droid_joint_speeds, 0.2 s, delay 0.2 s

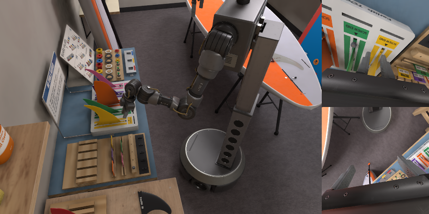R joints 139 18 -89 135 -63 43 -142, 302 -96 507, 0 0 -100, 0 100 0, 110. L joints 8 12 14 100 -11 -92 42, 500 457 69, 25 25 -94, -71 70 0, 26. Torso joints 925. Base. Camera -126 1166 1105, 32 -60 -73, -89 -46 -1

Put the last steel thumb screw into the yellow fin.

[0.00, -0.01, 0.00, -0.01, 0.00, 0.00, 0.00, 0.00, -0.13, -0.19, 0.86, 0.11, -0.10, 0.04, -0.64, 0.76, 0.000, 0.000, 0.000, 0.00]
